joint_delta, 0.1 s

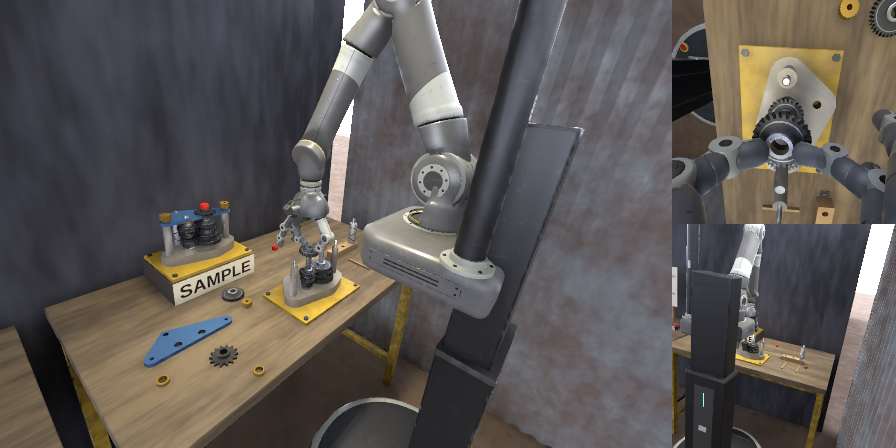R joints 3 21 14 138 -17 29 11, 391 62 179, -5 0 -100, 100 1 -5, 20, tips 0 -26 158, 30 94 177, 0 18 160, -30 95 176. Torso joints 871. Base. Camera -159 665 589, 56 -74 -37, -77 -63 9

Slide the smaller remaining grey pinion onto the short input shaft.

R508533504464494556470485t500512494i500500500m500482490r500500500 B500500500
